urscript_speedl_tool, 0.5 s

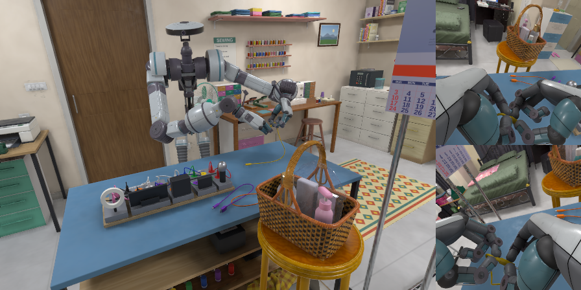R 252 385 1225, 68 60 41, 36 22 -91, 0, tips 24 44 133, 27 69 136, 9 55 79. L 268 367 1232, -64 76 -13, -39 -17 90, 0, tips 24 -50 134, 27 -71 136, 9 -54 88. Base. Camera 576, -2 35 94, 100 4 0

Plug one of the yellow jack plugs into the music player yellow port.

speedl(in_tool([0.000, 0.000, 0.000, 0.00, 0.00, 0.00]), a=5) # right
rq_move(254) # right
set_thumb([0.000, 0.000, 0.000]) # right
set_index([0.000, 0.000, 0.000]) # right
set_middle([0.000, 0.000, 0.000]) # right
speedl(in_tool([0.000, 0.000, 0.000, 0.00, 0.00, 0.00]), a=5) # left
rq_move(255) # left
set_thumb([0.000, 0.000, 0.000]) # left
set_index([0.000, 0.000, 0.000]) # left
set_middle([0.000, 0.000, -0.002]) # left
set_base([0.000, 0.000, 0.000])
